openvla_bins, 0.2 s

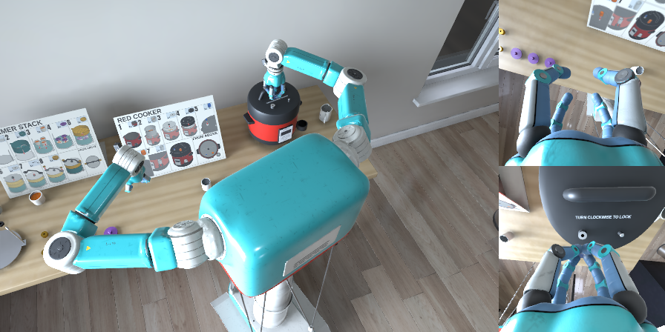R 99 -294 1528, -1 59 81, 95 27 -19, 7, tips 0 -7 122, 8 0 122, 0 13 123, -12 0 123. L -396 41 1261, -24 27 93, 20 -93 32, 48, tips 0 31 123, 30 0 123, 0 -31 123, -31 0 123. Base. Camera 1356, -1 -59 -80

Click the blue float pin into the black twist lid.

126 133 136 128 128 128 0 128 128 128 128 128 128 127 128 128 128 128 128 128 128 128 128 128 128 97 128 128 128 128 128 128 128 128 128 128 128 128 128 128 128
